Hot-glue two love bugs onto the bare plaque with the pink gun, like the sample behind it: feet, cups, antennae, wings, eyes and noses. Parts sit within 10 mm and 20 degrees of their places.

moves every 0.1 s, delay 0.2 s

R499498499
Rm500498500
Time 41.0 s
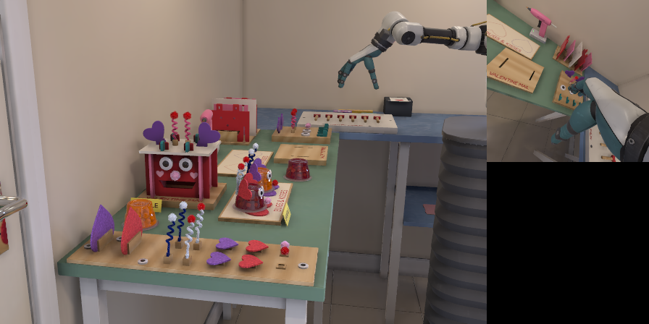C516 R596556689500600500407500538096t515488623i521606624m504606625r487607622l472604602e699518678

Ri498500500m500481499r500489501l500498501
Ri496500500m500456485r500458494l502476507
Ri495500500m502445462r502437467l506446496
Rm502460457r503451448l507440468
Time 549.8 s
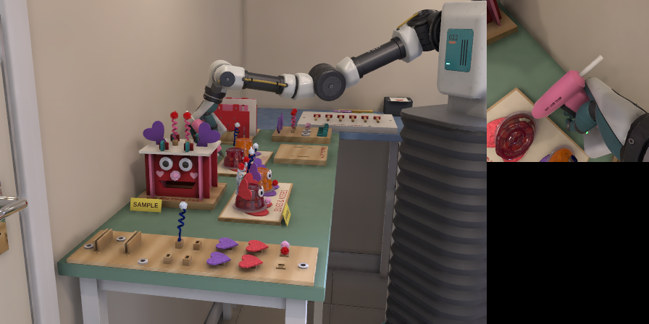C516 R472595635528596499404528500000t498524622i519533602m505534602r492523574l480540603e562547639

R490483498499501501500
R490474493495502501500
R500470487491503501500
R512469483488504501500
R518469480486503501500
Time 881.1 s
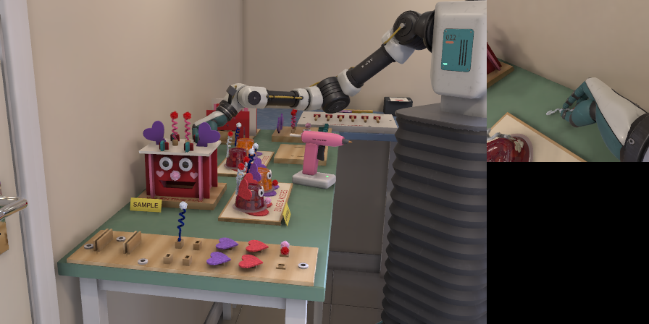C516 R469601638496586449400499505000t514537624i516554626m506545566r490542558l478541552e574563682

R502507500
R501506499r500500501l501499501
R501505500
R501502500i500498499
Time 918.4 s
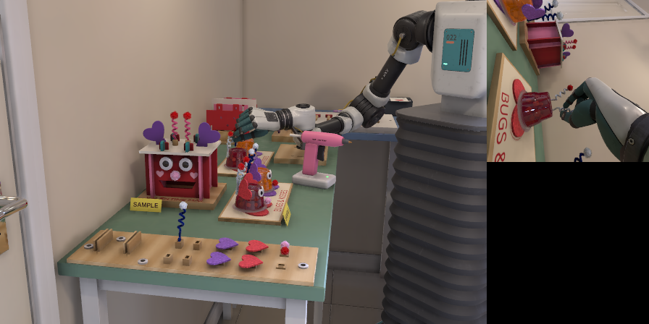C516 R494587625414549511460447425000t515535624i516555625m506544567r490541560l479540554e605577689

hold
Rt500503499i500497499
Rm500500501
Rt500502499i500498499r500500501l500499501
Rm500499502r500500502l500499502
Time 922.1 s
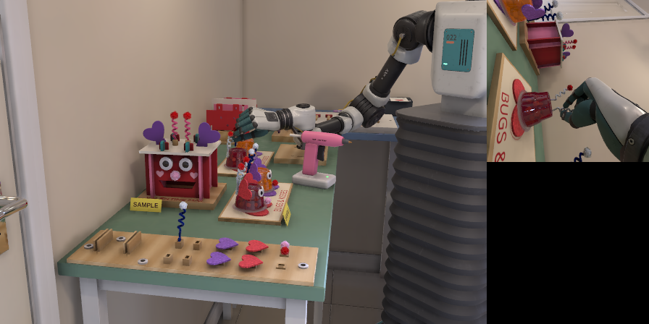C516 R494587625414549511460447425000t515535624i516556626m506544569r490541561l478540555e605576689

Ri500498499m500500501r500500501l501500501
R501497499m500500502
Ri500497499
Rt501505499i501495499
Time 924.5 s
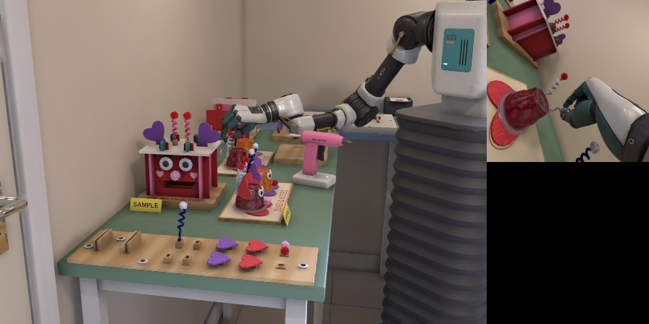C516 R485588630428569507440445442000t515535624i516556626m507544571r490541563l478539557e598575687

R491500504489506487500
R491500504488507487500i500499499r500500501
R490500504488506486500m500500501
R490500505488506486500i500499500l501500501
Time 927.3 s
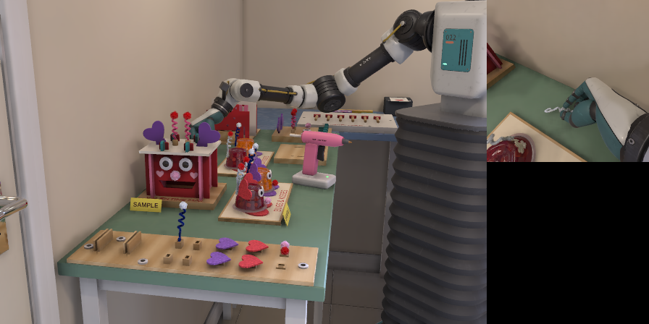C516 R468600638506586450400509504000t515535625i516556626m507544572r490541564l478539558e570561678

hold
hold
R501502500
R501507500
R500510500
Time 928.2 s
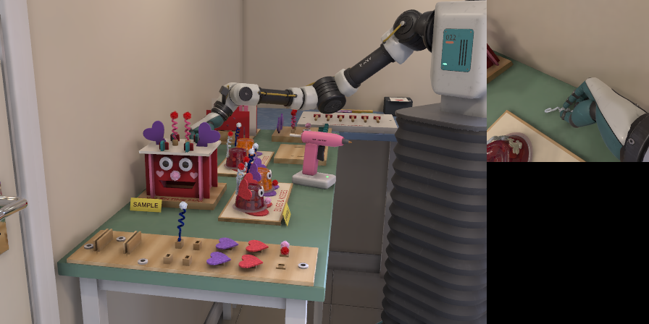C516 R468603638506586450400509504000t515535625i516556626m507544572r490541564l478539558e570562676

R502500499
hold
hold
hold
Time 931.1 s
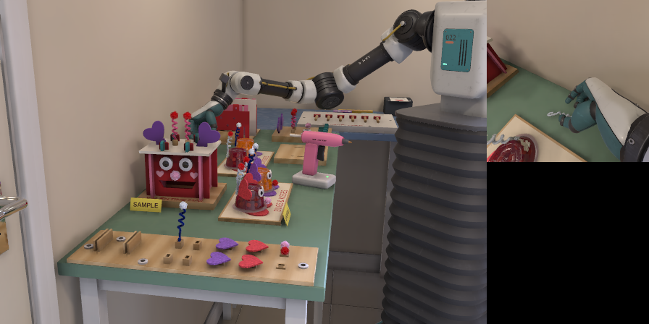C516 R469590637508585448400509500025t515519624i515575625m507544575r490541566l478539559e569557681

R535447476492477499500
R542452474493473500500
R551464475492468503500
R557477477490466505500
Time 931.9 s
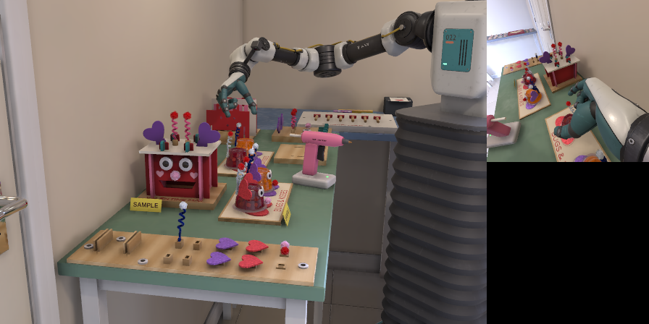C516 R504569620540573445422496438052t515501624i515592625m507544575r490541566l478539559e573532703

R552535470478501480500
R550534467476502477500
R548531464475502477500
R544525463475502479500
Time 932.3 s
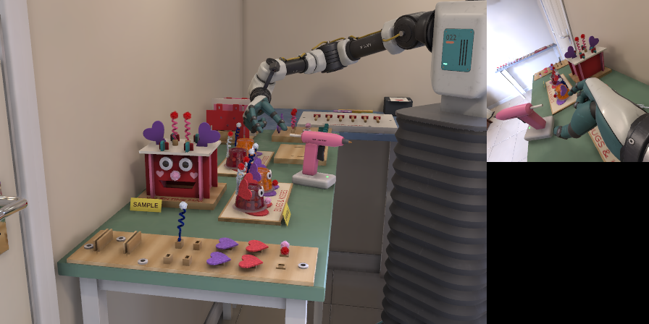C516 R522578610552550431422495437052t515501624i515592625m507544575r490541566l478539559e576534706

R534517469480501483500
R524510476485501488500
R512503487
R505501495497500498500
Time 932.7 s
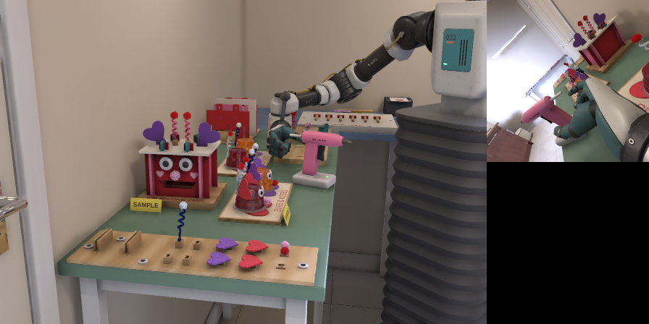C516 R538586598559513420420497440052t515501624i515592625m507544575r490541566l478539559e587558699

hold
hold
hold
hold
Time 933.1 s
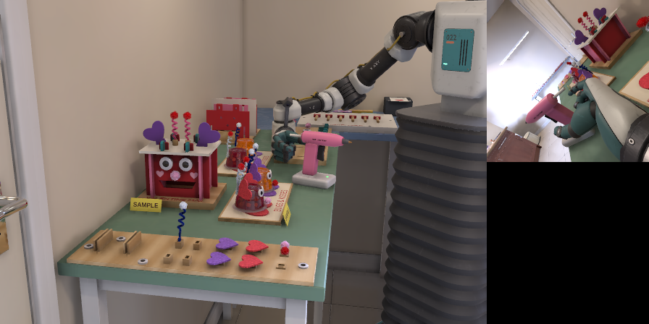C516 R540587596559507420420497440052t515501624i515592625m507544575r490541566l478539559e590563697

hold
R500499498
hold
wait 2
R501499499
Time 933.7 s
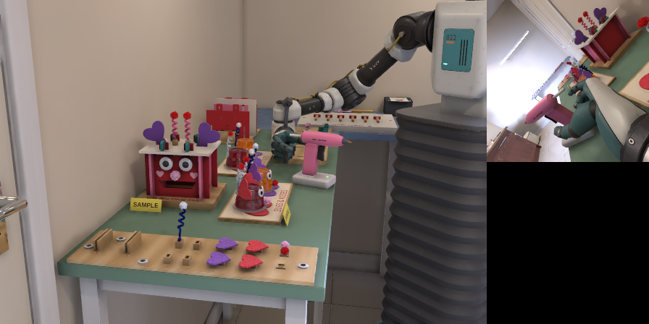C516 R539587595559507420420497440052t515501624i515592625m507544575r490541566l478539559e590563696

Rt500498501i500502501m499500504r500499501
Rt500494500i502507500m499501520r500497512l501498506
Rt500490499i504510499m498522541r498509538l501500526
Rt500489498i505510498m498555543r497541553l497524546
Rm499553528r496566539l493560537
Rm500537508r499549516l490562515
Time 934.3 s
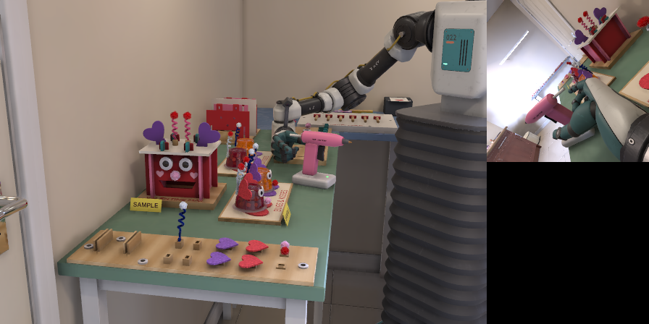C516 R539587595559507420420497440069t515494624i518601625m504554609r489542594l480537578e590563696

Rm500517500r501523500l496539496
Rr501511498l500514494
hold
Rl501502499
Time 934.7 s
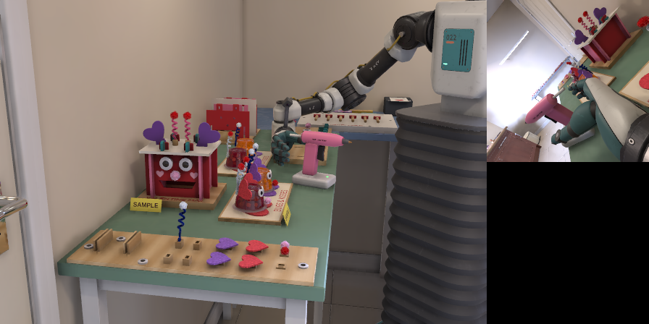C516 R539587595559507420420497440096t515488623i521605624m504604626r488600622l471602604e590563696

hold
hold
hold
hold
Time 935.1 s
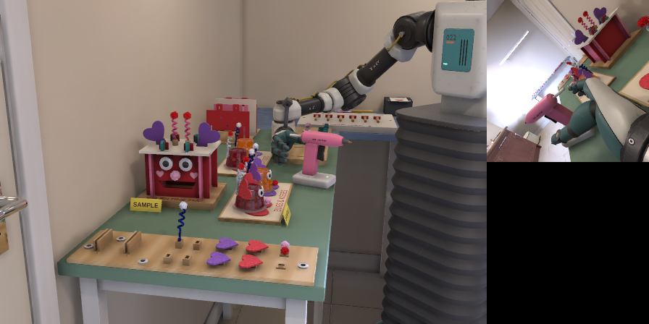C516 R539587595559507420420497440096t515488623i521605624m504606625r488607621l472604602e590563696

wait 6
R508501488501499500500t500511502i500490502m500490500r500490500l500493504
R516504476m500488500r500487500l500491505
R523505467500498501500t500509501m500488500r500489500l500491504
R524504467t500505500i500496500m500495500l500496502
R523503469t500503500i500497500m500498500
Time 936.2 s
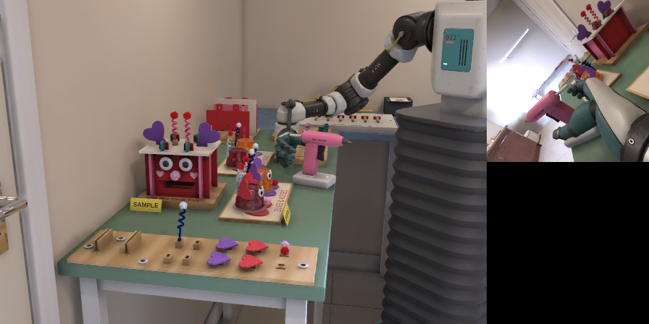C516 R543588590560507421421497439084t515497624i521596626m504596625r488596621l472597606e592567694

R521502473t500502500i500501500m500499500
R516501480t500510501i500497501m500497500
R511500486t500503500i500499500m500499500
R505499493t500508500i500496500m500498500
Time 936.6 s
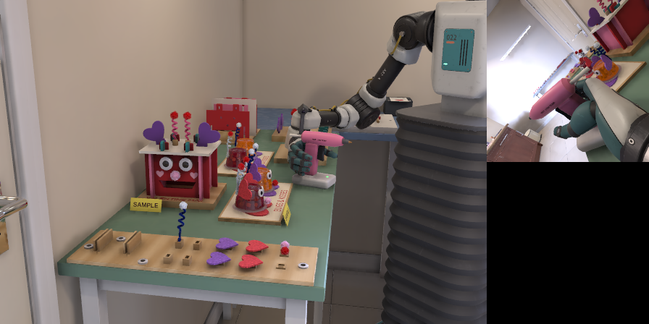C516 R551590579561507421421497439077t515501624i521595626m504593625r488593621l472595607e600577686

Rt500495499i501500499m500501500
hold
hold
R501499499t501503500i500485500m500486500r500485500l498498501
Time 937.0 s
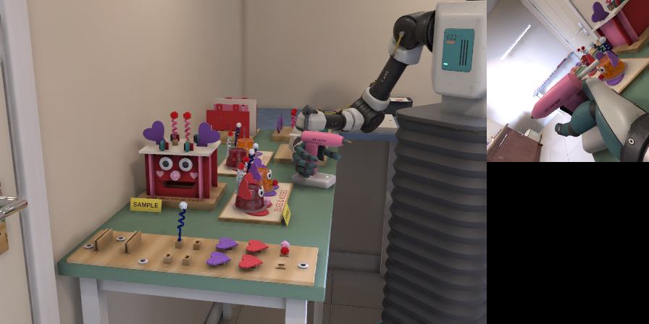C516 R553590577561508421421497439071t515505624i521591626m504591625r488593621l472595607e603580683

Ri501486501m499489502r498485501l496486504
Ri502492502m499492503r498482499l497483505
Ri501492501m499492502r499483497l498483503
Ri500492501m500489501r501483496l501484501
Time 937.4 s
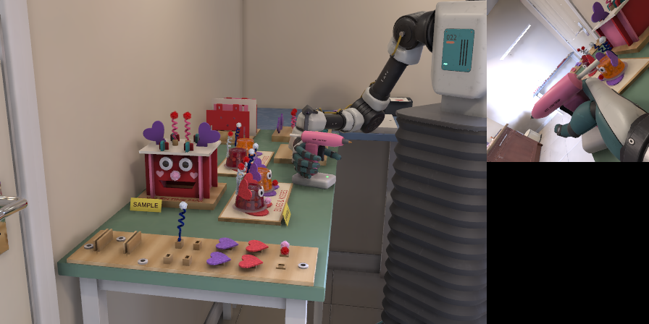C516 R553590577561508421421497439060t516506624i522579626m503581627r486580622l469586610e603580683

Ri499491501m500488500r502484495l501483500
Ri499491500m501488499r502485493l505485499
Ri499488499m501487498r502486492l507486497
Ri499487498m501487497r502486491l508487496
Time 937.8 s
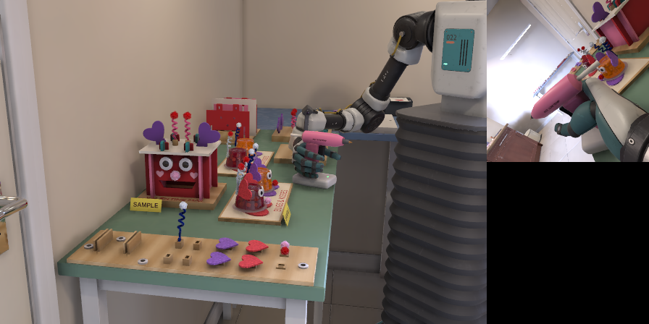C516 R553590577561508421421497439048t516507624i522571628m503569628r487558617l469564612e603580683

Ri499489498r502487490l507487495
Rr501488490l505487494
Rr501489489l504487493
Rr501491488l505488492
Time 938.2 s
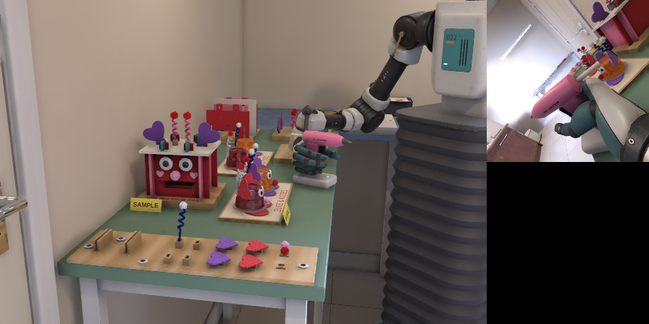C516 R553590577561508421421497439034t516507624i521556626m504555625r490540605l478547607e603580683

Rt502513500i500495497m500492494r501496492l500501499
Ri500494497m501488492r501493487l502499497
Rt502518499i500494496m501489492r501494487l504495494
Rt501514500i500494496m500493493r501495488l504493493
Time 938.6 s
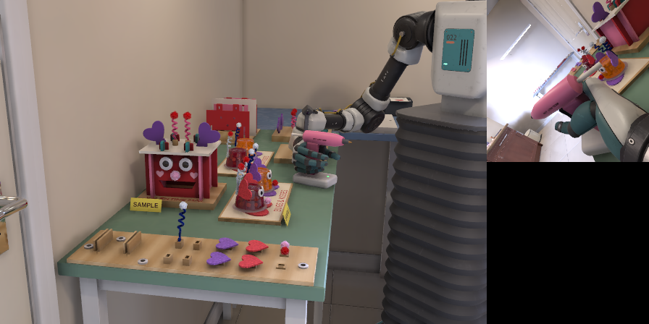C516 R553590577561508421421497439018t517516624i521550623m505547620r491529590l480537601e603580683

Rt500509501i500495496m500496494r500498491l504495494
Rt499505501i499495496m500497495r500498490l503496494
Rt497496501i499496496m500497494r500498489l503496493
Rt495486501i500496496m500498495r500498489l503496493
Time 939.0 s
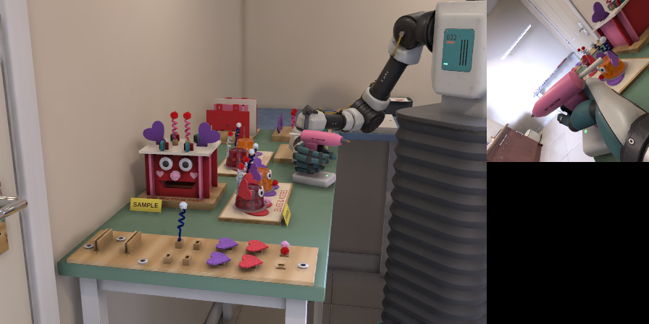C516 R553590577561507421421496439000t518526625i521544619m505540612r492525578l482531594e603580683

Rt495478499i500497496m500498495r499499490l503497493
Rt496476497i500497496m500499495l503498494
Rt498484497i499497495l503500495
Rt497516498i500497495l503501497
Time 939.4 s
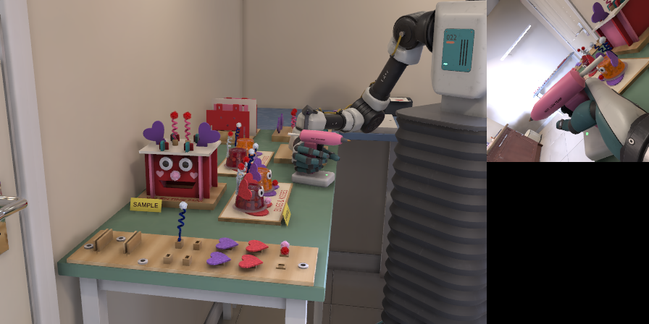C516 R553590577561507421421496439014t513509626i520539613m505537606r492523573l482527587e603580683

Ri500497495l503502497
Rt498518500i500498495l503502497
R501492499501500499500t500508500i500498495l503501496
R501479499t501507500
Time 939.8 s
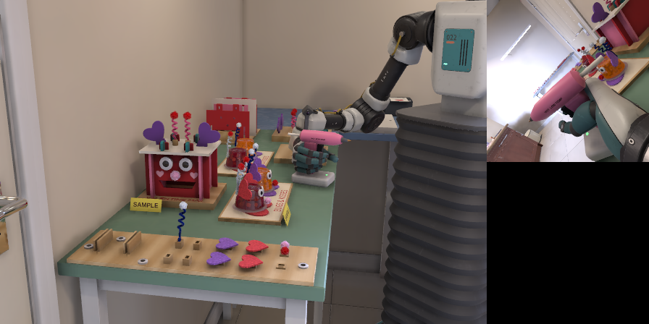C516 R553590577561507421421496439003t510518624i520535607m505537603r492523573l482528584e603580683

R498472503504500501500l503501498
R493474509509500503500
R484479518517500507500t493497499
R475478526526501512500t489495498l503501498
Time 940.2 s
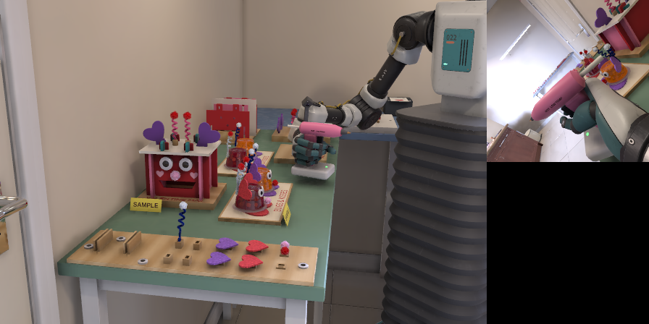C516 R553583578561510421421498439000t511524624i520533603m505537603r491523573l481529582e601577686

R464475531532501517500t486494497
R455472531535502519500t490496498l503501498
R448472531534504518500t495499499l503501498
R444474531531506514500t497499499
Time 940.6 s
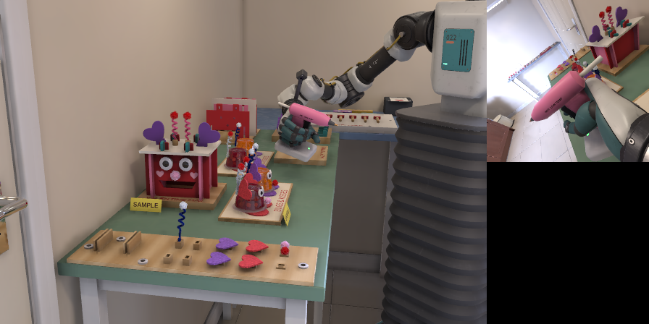C516 R539576590554551433420506441002t497518621i520533603m505537603r491523573l481529581e584556699

R443477534528508509500
R443478538526509504500
R447480542523511500500
R449480546519513496500
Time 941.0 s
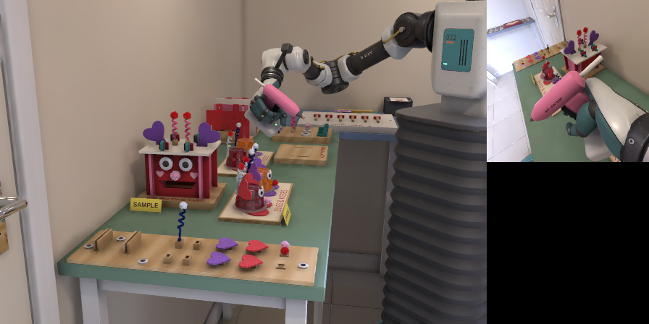C516 R520569601541577451414514451003t494517620i520533603m505537603r491523573l481530580e576550697

R450484548513516497500
R449489547506517502500
R448499545502517508500
R447508543500515512500
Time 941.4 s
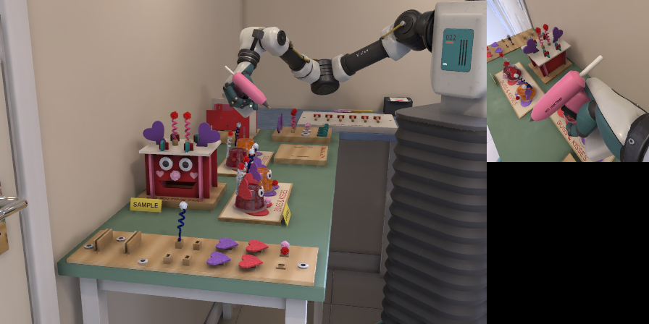C516 R497563621533586460407524474003t494517620i520533603m505537603r491523573l481530580e567547689

R451521539501512513500
R456536534504508510500
R466550525507504506500
R477559512508500500500
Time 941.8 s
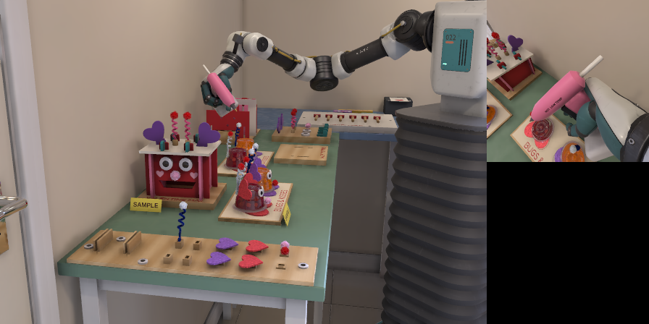C516 R479567635515589457401512489003t494517620i520533603m505537603r491523573l481530580e567546690

R489556501508498497500
R497545494507497496500
R502528493505497498500
R503512496
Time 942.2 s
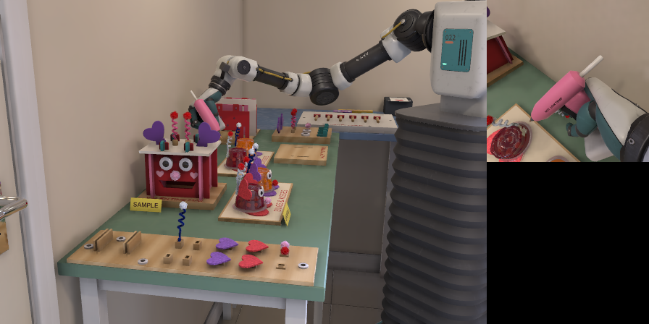C516 R470588640515592465401513491003t494517620i520533603m505537603r491523573l481530580e565555678

hold
hold
R502498499
hold
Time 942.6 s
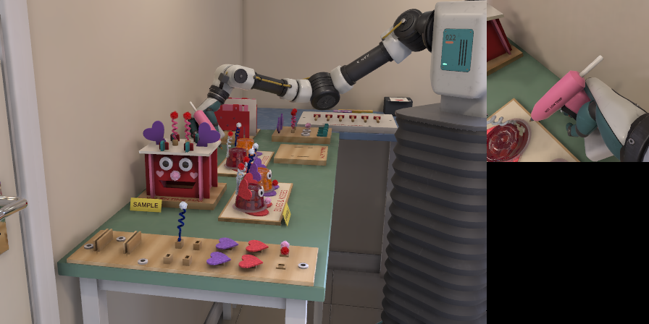C516 R470594639517593468402514489003t494517620i520533603m505537603r491523573l481530580e565558673

hold
R502496499
R502496500
hold
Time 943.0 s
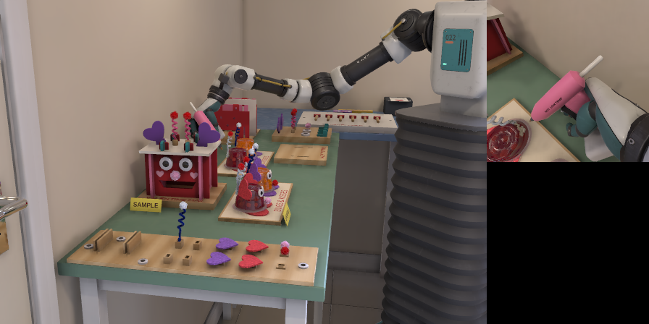C516 R470594639517593468402514489003t494517620i520533603m505537603r491523573l481530580e565558673

hold
R502497500
hold
Rt498500499i500498494m501498493
Rt495500499l503501498
Rt493499498i500499495l503501497
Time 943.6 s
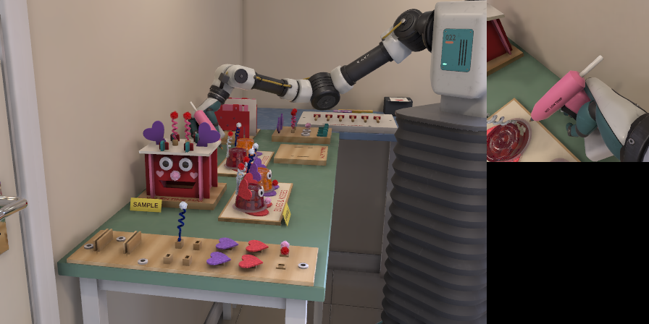C516 R470594639517593468402514489003t494517620i520533602m505537603r491523573l481530580e565558673

Rt493499498i500499496m500499499
Rt495500498i499499495
Ri499498494m499499499l503501497
hold
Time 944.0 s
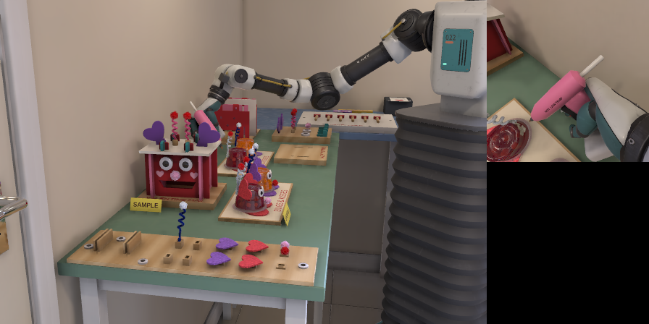C516 R470594639517593468402514489002t486516618i520532596m506535596r491523573l480530579e565558673

hold
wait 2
R506501495
R510504492
R512505491500499501500
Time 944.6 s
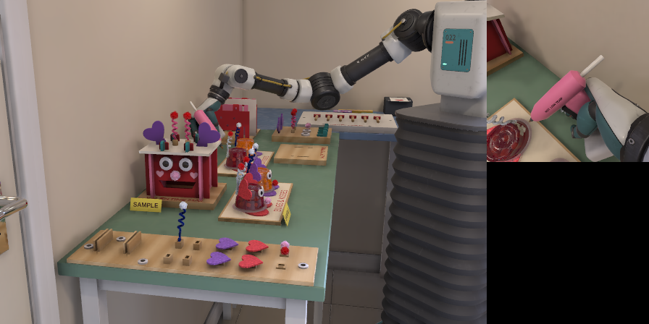C516 R470594639517593468402514489002t485516617i519532595m505534596r491523573l480531578e565558673

R510501495
hold
hold
hold
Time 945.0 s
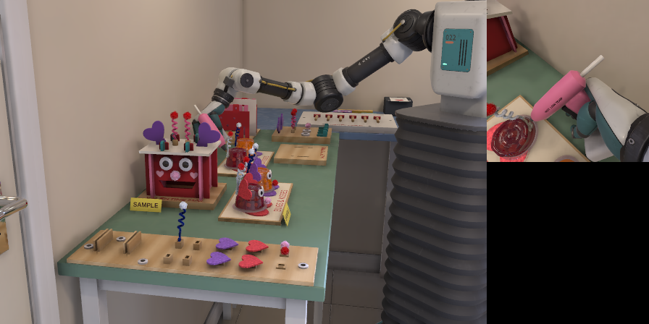C516 R474596636516593468402513488002t485516617i519532595m505534596r491523573l480531578e568561674

R501497499
hold
Rt496500498i500498493m501495489
R502497500t494500497m501494488l503501497
Rt494500497m501494487
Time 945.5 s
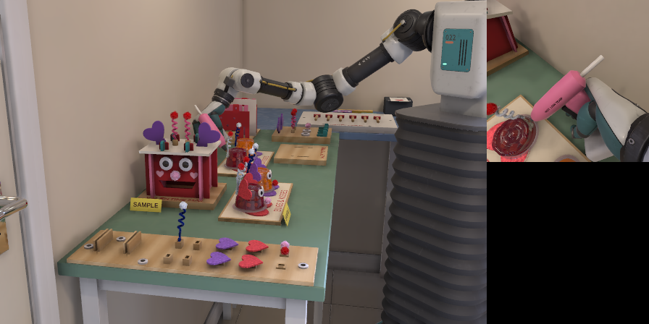C516 R474596636516593468402513488002t485516617i519532595m505534595r491523573l480531578e568561675

Rt498500499m501494487
Rt501501501i500499497m500495487
Rt503501502i500499497
Rt503501501i500499496
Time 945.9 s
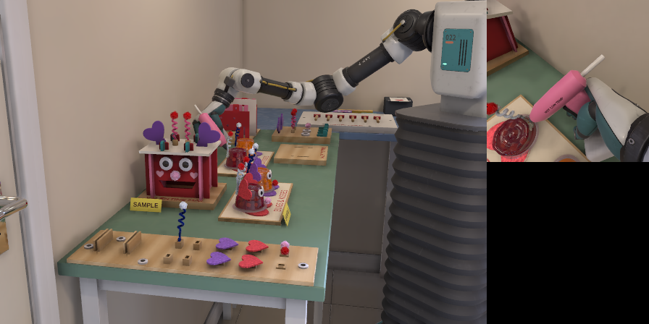C516 R474596636516593468402513488000t479516614i519531591m506532590r492522572l480531577e568561675

hold
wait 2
R502497500
R503494502
R504492505
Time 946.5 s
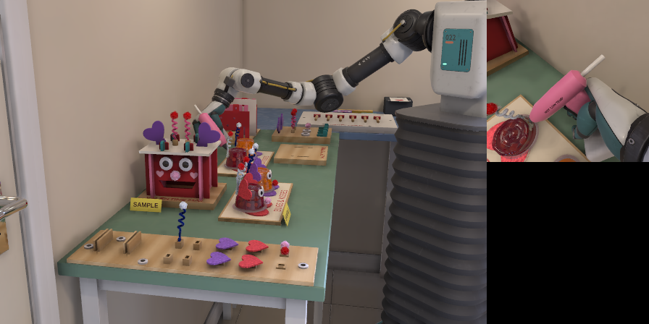C516 R474596636516593468402513488000t482517616i519531589m505532589r492522572l480531577e568561675

hold
hold
R501501499
R500504499
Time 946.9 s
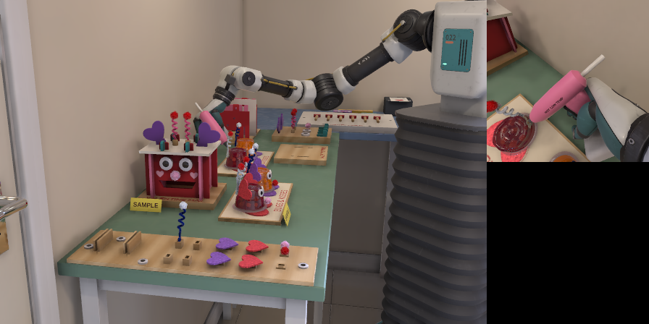C516 R474594638516593468402513488000t482517616i519531589m505532589r492522572l480531577e568560677

R499507499
R499507500
R500504500
hold
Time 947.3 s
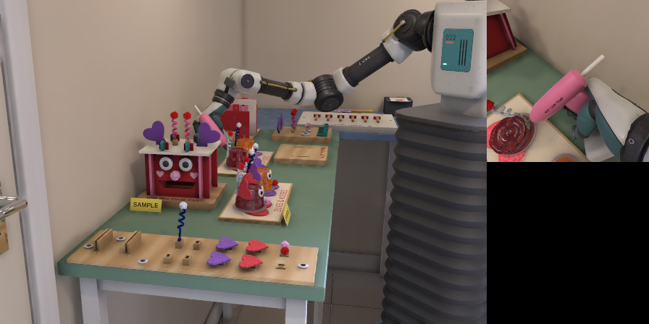C516 R474597637516593468402513488000t482516615i519531589m505532589r492522572l480531577e568561675

hold
hold
R502497500i500501506m500504509
Rm500507511
Ri500502506m500509512
